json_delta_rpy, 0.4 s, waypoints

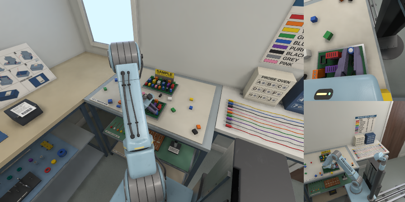R 203 -368 50, -84 -2 -54, -2 100 0, 14. Base. Head -63 43. Camera -22 111 626, 33 -65 -68, -89 -45 0

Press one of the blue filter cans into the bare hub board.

{"arm": {"position": {"x": 0.0, "y": -0.1, "z": -12.6}, "rotation": {"roll": 0.1, "pitch": 0.0, "yaw": 0.0}, "grip": 0.00}}
